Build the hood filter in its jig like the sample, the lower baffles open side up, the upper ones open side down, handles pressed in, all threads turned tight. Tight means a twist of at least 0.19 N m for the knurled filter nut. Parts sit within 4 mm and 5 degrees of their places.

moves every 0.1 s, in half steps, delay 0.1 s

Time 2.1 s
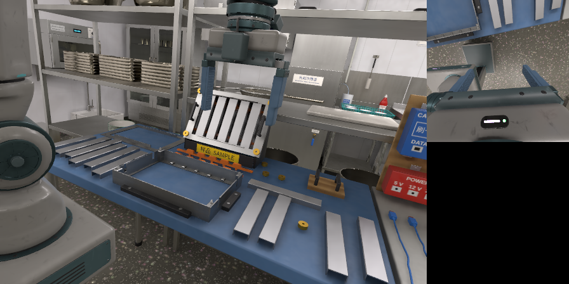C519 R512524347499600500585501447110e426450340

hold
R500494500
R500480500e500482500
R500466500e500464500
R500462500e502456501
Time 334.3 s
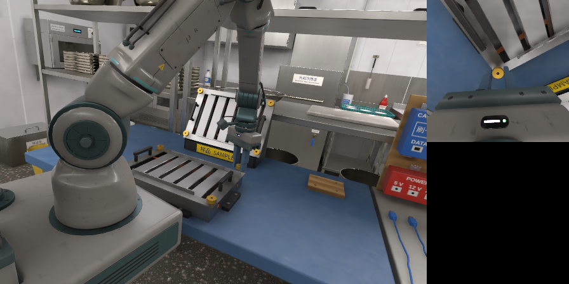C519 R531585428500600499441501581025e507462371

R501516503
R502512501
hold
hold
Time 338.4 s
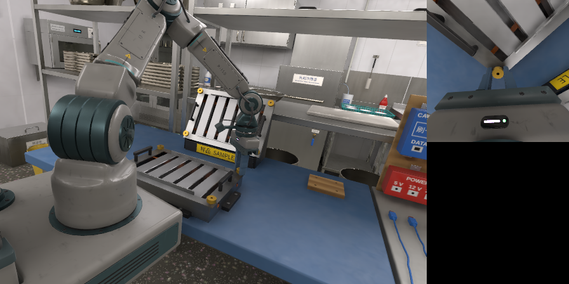C519 R531588428500600500465501594024e462475423

R500500500500500500500
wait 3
R500500500500500500511
hold
hold
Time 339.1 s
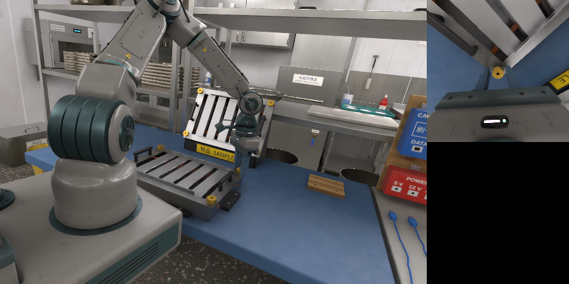C519 R531588428500600500465500594035e462475423

hold
R501500498499484502500
R501502498499444502500
R501502498500412500500
R498502499500398500500
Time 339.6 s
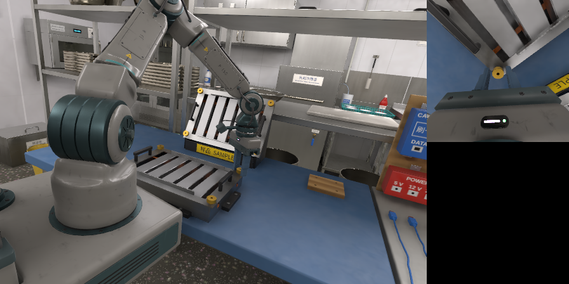C519 R531588428500600499448501586035e464474421

R500500500498396499500
R502498501500396500500
R500498500500396500500
R500500500500396500500
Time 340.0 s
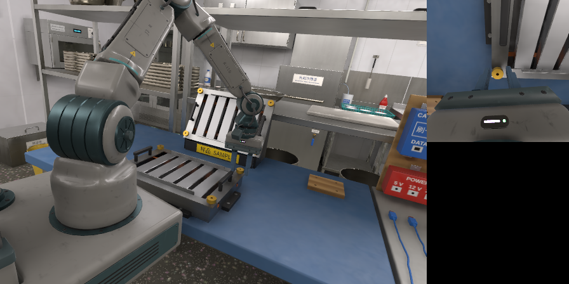C519 R531589428500600499403501525035e470468415

R500500500500396500500
R500500500500396500500
R500500500500396500500
R500500500500396500500
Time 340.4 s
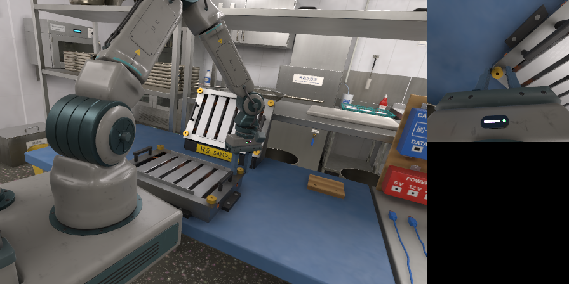C519 R531589428501600500414501449035e476464408

R500500500500396500500
R500498500500396500500
R500498500498396499500
R500500500498398499500
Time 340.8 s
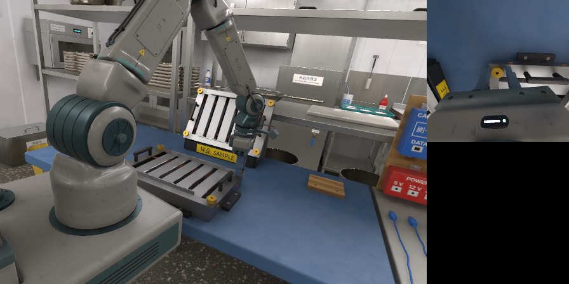C519 R531589428500600501476501403035e482462401

R500500500500398500500
R500500500500396500500
R500500500500396500500
R500500500500396500500
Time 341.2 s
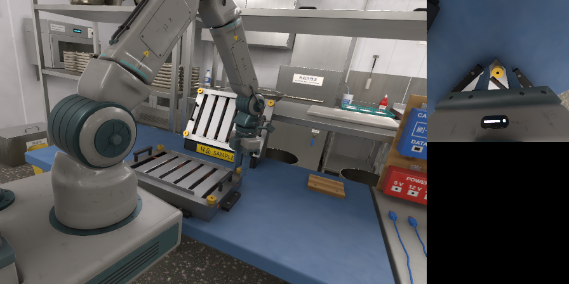C519 R531589428500600501551501414035e487460395

R500500500498396499500
R500500500498396499500
R500500500500396500500
R501500498500398500500
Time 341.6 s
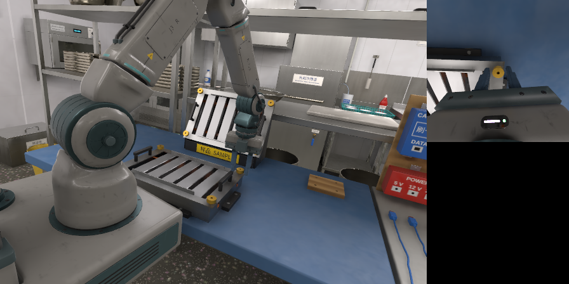C519 R531589428500600500597500476035e493460390

R501500498498398499500
R498500499498396499500
R498500499500396500500
R500500500500396500500
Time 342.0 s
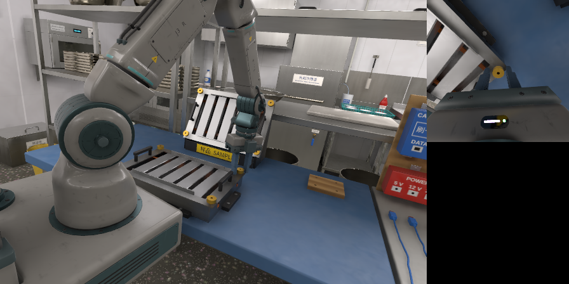C519 R531589428499600499586501551035e498461385

R500500500500396500500e520506482
R500500500500396500500
R500500500500414500500
R500500500500454500500
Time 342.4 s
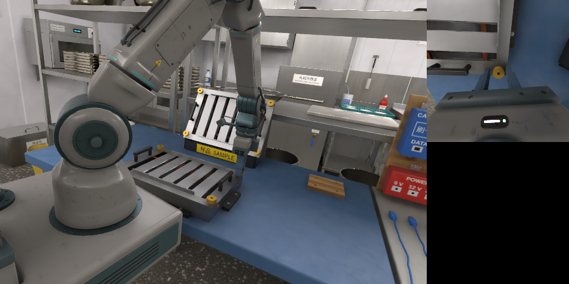C519 R531589428499600499524501597035e503462380

R500500500500486500500
hold
R500500500500500500464
hold
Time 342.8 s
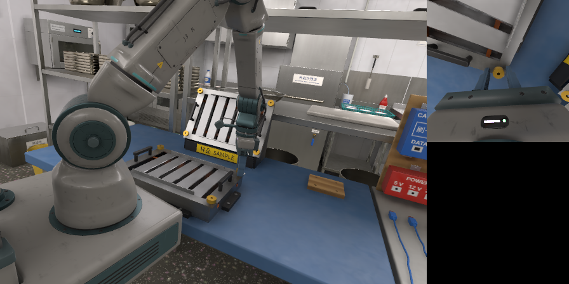C519 R531589428499600499503501600035e505462378

hold
R501500498500502500500
hold
hold
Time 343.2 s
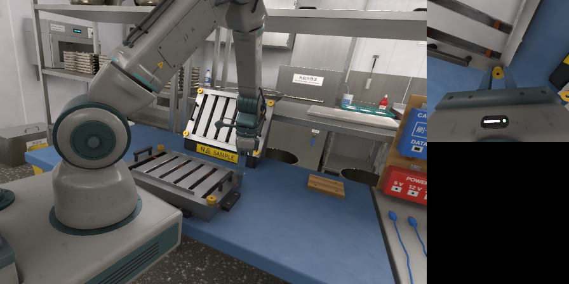C519 R531589428499600499504501600024e505463378

R498500499500544500500
R498500499500588500500
R499500497500604500500
R499500497500604500500
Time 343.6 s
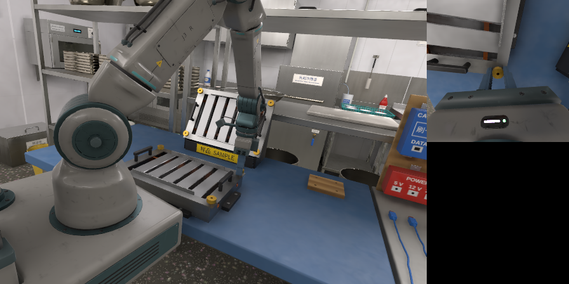C519 R531589428499600499535501594023e503462381

R499500497500604500500
R499500497500606500500
R499500497502606501500
R499500497502606501500
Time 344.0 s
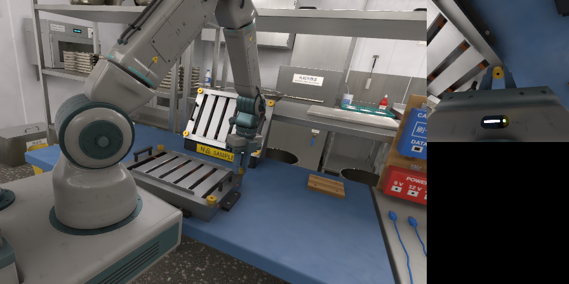C519 R531589429499600500591501542023e497461386

R498500496500606500500
R498500496499604502500
R498500496501604503500
R498500496502606501500
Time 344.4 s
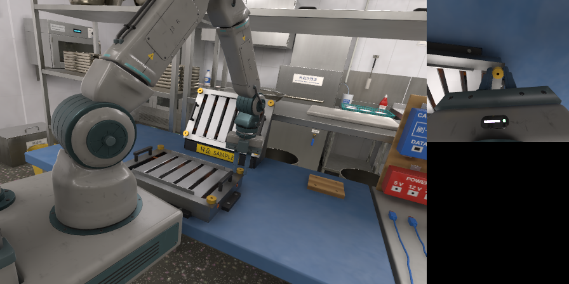C519 R532589429500600500594500465023e492460391

R497500498502606501500
R495500497501606503500
R495500497501604503500
R495502497501604503500
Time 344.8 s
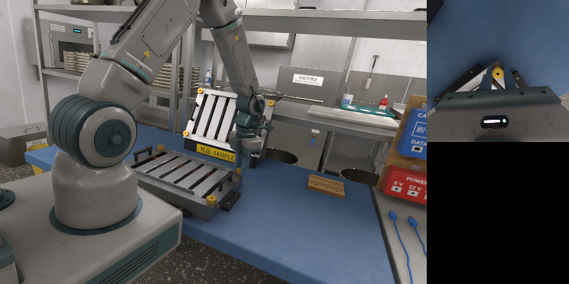C519 R532589428501600501542500409023e487461396

R495502497501606503500
R497502498502606501500
R496502500502604501500
R496502500502604501500
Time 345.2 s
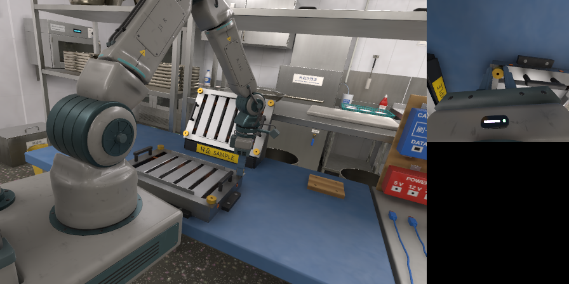C519 R532589428501600500465500406023e481462402

R496502500502606501500
R496502500502606501500
R496502500502606501500
R496502500502604501500
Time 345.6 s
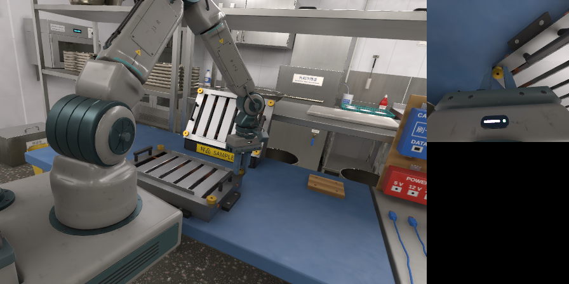C519 R532589428501600499409500458023e475465409

R496502500502604501500
R497502501500606500500
R497502501500606500500
R498502499500606500500
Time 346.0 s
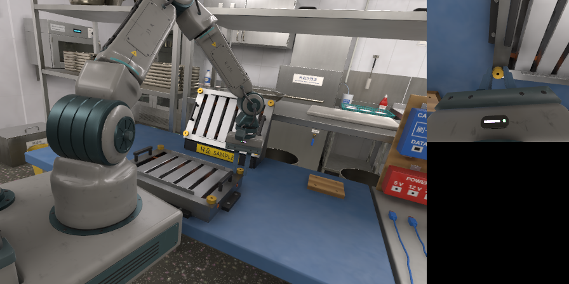C519 R531589428500600499406501535023e469469415

R498502499500604500500e470532536
R498502499500596500500
R498502499500562500500
hold
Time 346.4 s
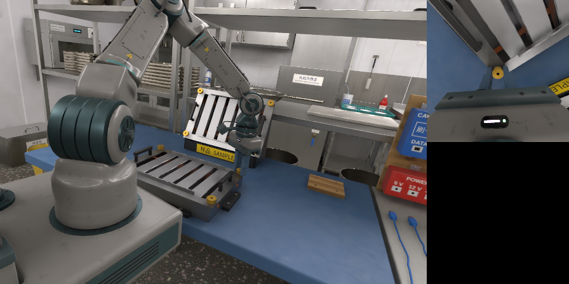C519 R531589428500600499456501590023e463475422

hold
R498502499500500500500
R498502499500500500513
hold
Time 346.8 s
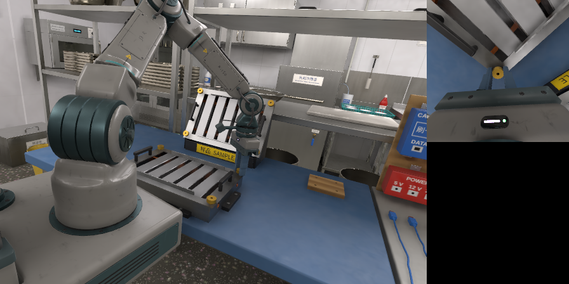C519 R531589428500600499466501594023e462476423

hold
hold
R500500500500492500500
R500500500500454500500
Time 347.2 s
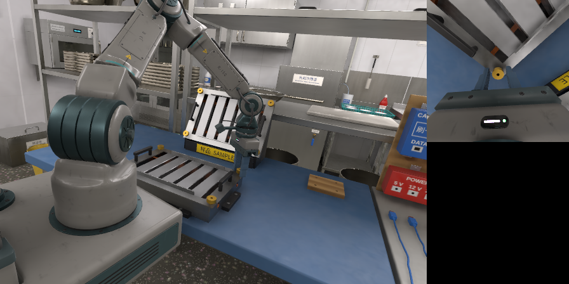C519 R531589428500600499465501594036e462476423

R501500498500412500500
R501498498500392500500
R502498501500390500500
R502500501500390500500
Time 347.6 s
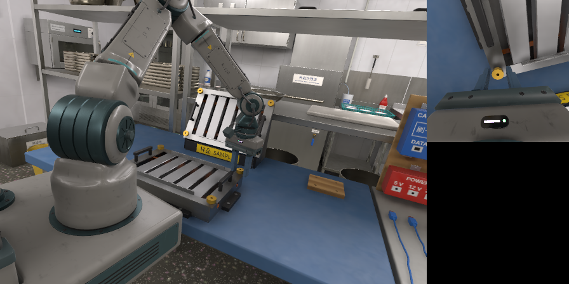C519 R531589428500600499416501554036e466471418

R500500500500390500500
R500500500500390500500
R500498500500390500500
R500500500500390500500
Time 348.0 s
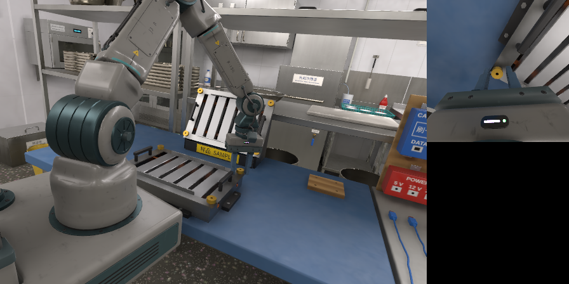C519 R531589428501600500403500474036e473466411

R500500500500390500500
R500500500500390500500
R500500500500390500500
R500498500500390500500
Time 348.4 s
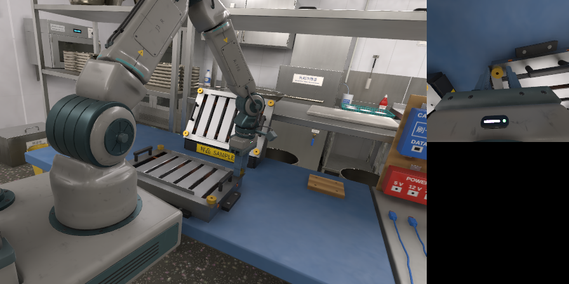C519 R531589428500600500454500411036e480463404

R500498500498390499500
R500500500498390499500
R500500500500390500500
R500500500500390500500
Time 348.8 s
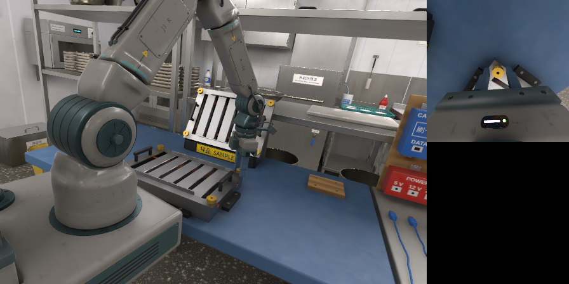C519 R531589428500600500535500406036e485461398

R500500500500392500500
R500500500500392500500
R500500500498390499500
R500500500498390499500
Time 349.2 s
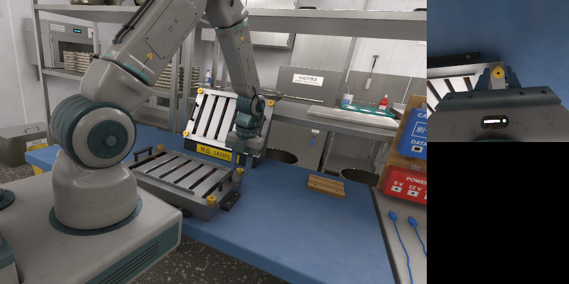C519 R531589428499600501593501462036e492460391

R500500500500390500500
R501500498500390500500e522502478
R501500498500390500500
R497500501498390499500
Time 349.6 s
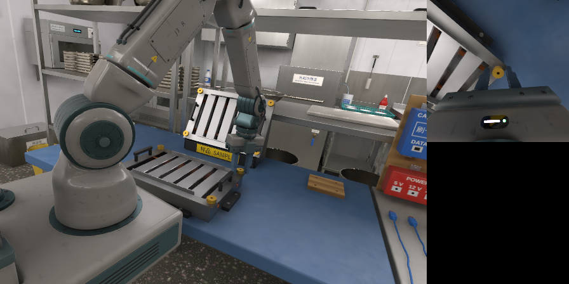C519 R531589428499600500590501543036e497461386

R500500500498390499500
R500500500500390500500
R500500500500390500500
R501500498500390500500
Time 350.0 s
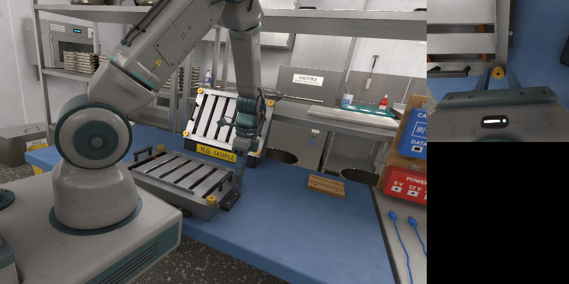C519 R531589428499600499528501596036e502462381

R500500500500392500500
R500500500500392500500
R500500500500390500500
R500500500500390500500
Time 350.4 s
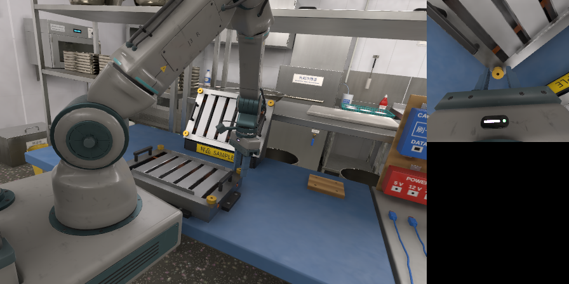C519 R531589428500600499449501586036e509464375

R500500500500398500500
R500500500501436498500
hold
R500500500500498500500
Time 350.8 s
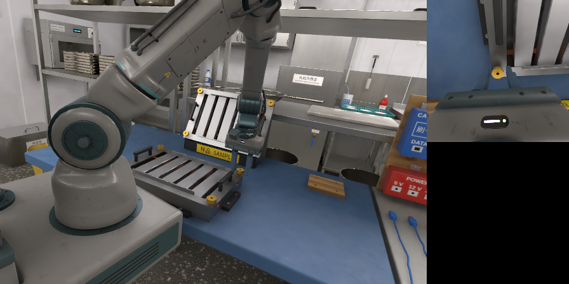C519 R531589428501600500409501542036e514467370

R500500500499500502464
hold
hold
hold
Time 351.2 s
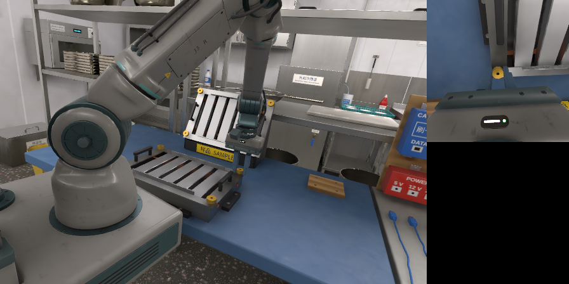C519 R531589428500600499409500542023e514467369

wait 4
R497500501
hold
hold
R497500501500546500500
R497500501500592500500
R498500499500610500500
R498500499500612500500
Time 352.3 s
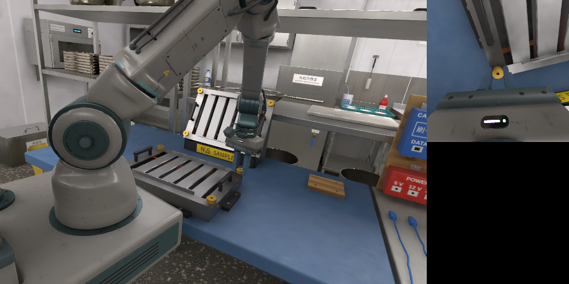C519 R531589428500600499428501569023e512466372

R498500499500612500500
R498500499500612500500
R498500499502612501500
R498502499502610501500
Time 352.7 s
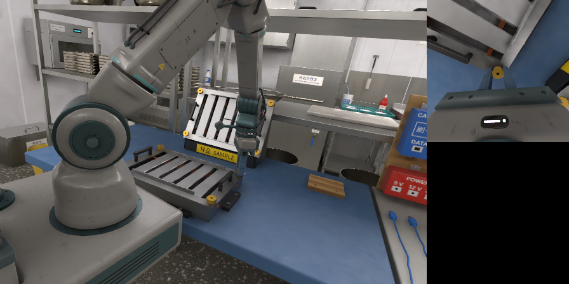C519 R531589428499600499503501600023e505463378

R498502499500610500500
R498502499500612500500
R498502499500612500500
R498502499500612500500
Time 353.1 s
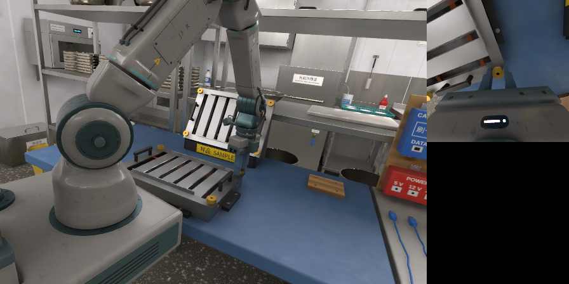C519 R531589428499600500576501565023e500461384

R498502499502612501500
R497502498502612501500
R497502498502610501500
R497502498500610500500
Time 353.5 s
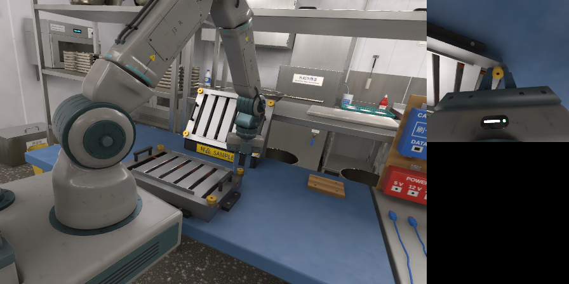C519 R531589428500600500599501488023e494461389

R497502498499612502500
R497502498501612503500
R497502498502612501500
R497502498502612501500
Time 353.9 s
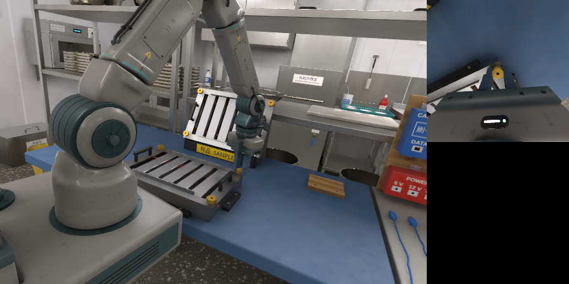C519 R532589428500600500558500419023e488461395

R497502498501610503500
R497502498501610503500
R496502500502612501500
R496502500502612501500
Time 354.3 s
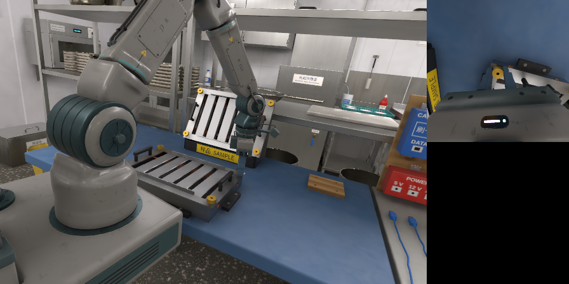C519 R532589428501600500479500402023e482462401

R496502500502612501500
R496502500502612501500
R496502500502610501500
R496502500502610501500
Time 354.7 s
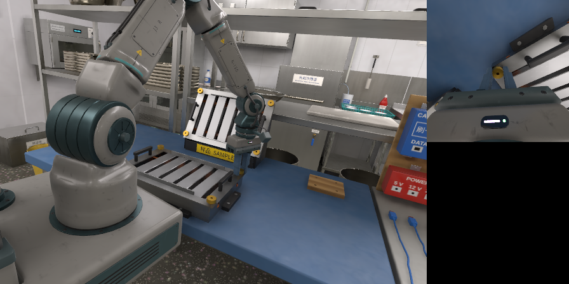C519 R532589428501600500413500450023e476464408

R497502498500612500500
R497502498500612500500
R497502498500612500500
R497504498500612500500
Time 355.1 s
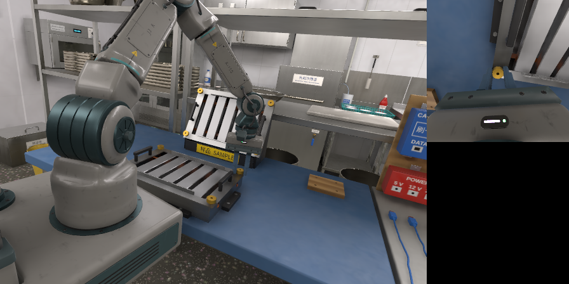C519 R531589428500600499405501530023e470468415

R497504498500612500500
R497504498500602500500
R497504498500564500500
R497502498500524500500
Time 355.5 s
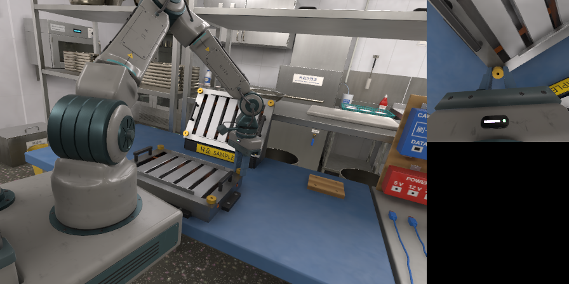C519 R531589428500600499456501590023e464474422

hold
hold
R500500500
hold
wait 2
